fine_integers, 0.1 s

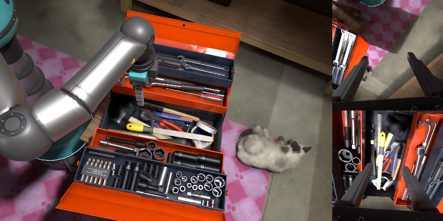R 355 -316 282, 7 3 -100, 47 88 6, 60. L 398 118 442, 0 0 -100, 0 100 0, 80. Camera 228 -680 897, 24 41 -88, 93 -35 9
35506,-31582,28244,7517,29861,744,6044,39781,11823,44225,8,-31404,-10,8000

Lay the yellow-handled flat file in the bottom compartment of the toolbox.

34748,-30942,30645,7542,29929,758,6044,39804,11817,44215,8,-31407,-8,8000
